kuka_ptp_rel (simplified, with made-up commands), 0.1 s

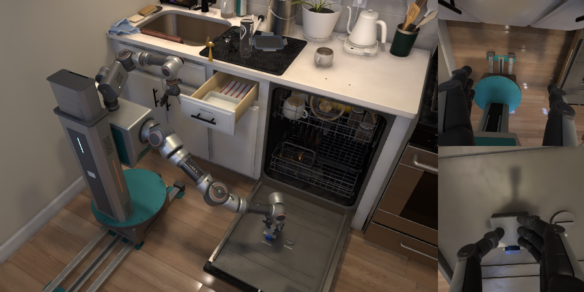R joints -21 55 30 43 -117 70 -147, 223 -814 203, 0 0 -100, 0 -100 0, 22, tips 0 -21 145, 23 19 146, 0 19 146, -23 18 146. L joints 104 1 -84 88 -76 97 -1, 405 -90 662, 0 0 -100, 0 -100 0, 126, tips 0 76 145, 23 -74 147, 0 -74 147, -23 -74 147. Torso joints 239. Base. Camera -862 -1103 1801, 64 37 -67, 49 -87 -1

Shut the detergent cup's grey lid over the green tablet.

R: PTP_REL {A1 0.01, A2 -0.07, A3 -0.06, A4 -0.02, A5 0.00, A6 -0.10, A7 -0.01}
R: GRIP(22.0)
R: SET_middle({middle_x 0.0, middle_y 0.9, middle_z -0.2})
